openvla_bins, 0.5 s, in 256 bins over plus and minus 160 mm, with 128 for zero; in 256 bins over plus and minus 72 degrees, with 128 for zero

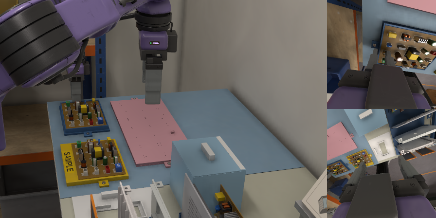R -25 -44 934, -4 90 44, 9 44 -89, 94. L -287 -42 1531, -4 90 44, 27 43 -86, 24. Base. Camera 1484, 4 -90 -44

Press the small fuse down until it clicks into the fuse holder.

128 128 128 128 128 128 255 129 114 121 128 128 128 66 128 128 128
